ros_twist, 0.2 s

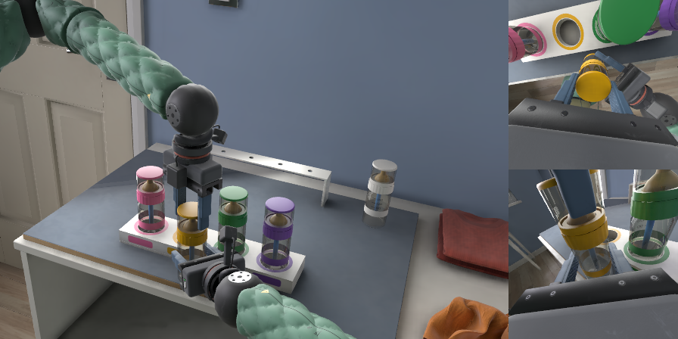R 572 -1 74, 27 94 -22, 96 -27 0, 54. L 571 -1 161, 0 0 -100, 2 -100 0, 55. Base. Camera 63 -633 675, 65 61 -45, 71 -70 6

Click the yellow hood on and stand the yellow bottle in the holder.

right_twist: {linear: {x: 0.001, y: -0.002, z: -0.001}, angular: {x: 0.00, y: 0.00, z: 0.00}}
right_gripper: {position: 0.086}
left_twist: {linear: {x: 0.003, y: 0.000, z: 0.038}, angular: {x: 0.00, y: 0.00, z: 0.00}}
left_gripper: {position: 0.045}
cmd_vel: {linear: {x: 0.000, y: 0.000}, angular: {z: 0.00}}
